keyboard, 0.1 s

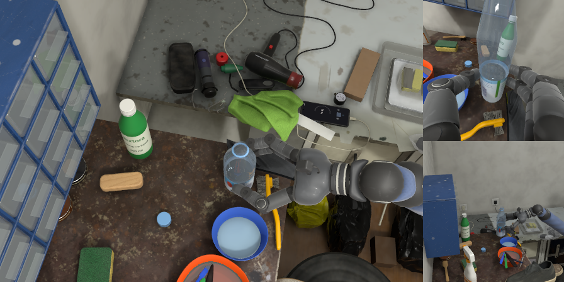R 70 870 363, -90 37 23, 20 -11 97, 52, tips 0 -37 176, 15 37 177, -15 36 178. Camera 992, 0 90 45, 100 0 0

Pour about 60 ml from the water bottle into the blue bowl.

> a1 w3 i3 q2 l1 x15
